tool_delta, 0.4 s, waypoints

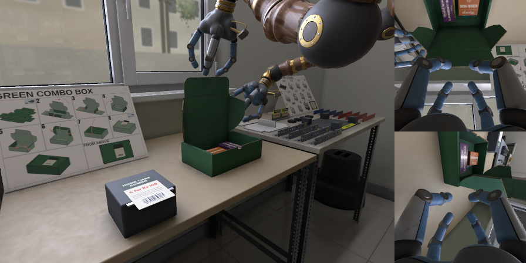R 180 169 938, -67 59 -45, -74 -60 31, 60, tips 0 -40 179, 39 1 179, 0 40 179, -40 0 179. L 38 -24 793, -26 91 33, -18 29 -94, 66, tips 0 42 178, 43 0 179, 0 -43 178, -43 0 179. Base. Camera 1067, 0 26 97, 100 1 0

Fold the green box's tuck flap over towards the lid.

R500501501500500500501i500500500m500501500r500500500 L500499501501500500501t500500500i500500500m500499500r500500500 B500500500
